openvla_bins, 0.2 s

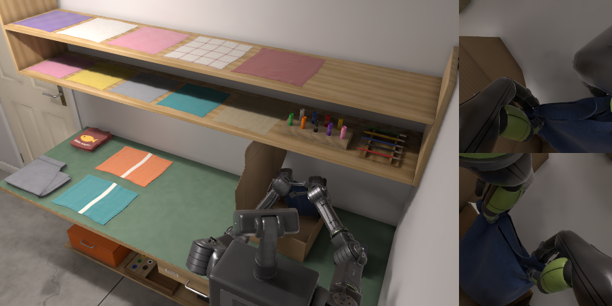R 391 176 1800, 22 49 84, 6 -87 49, 3, tips 16 42 122, 22 59 125, 4 61 125, -13 56 122, -28 57 109. L 285 142 1842, 23 48 85, -8 88 -48, 5, tips 15 -39 123, 21 -60 125, 4 -59 125, -13 -55 122, -27 -56 109. Base. Camera 1384, 0 -82 -58

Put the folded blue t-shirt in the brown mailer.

129 129 130 128 128 128 0 128 128 128 128 128 128 128 128 128 128 128 128 128 128 128 129 130 130 128 128 128 0 128 128 128 128 128 128 128 128 128 128 128 128 128 128 128 128 128 128
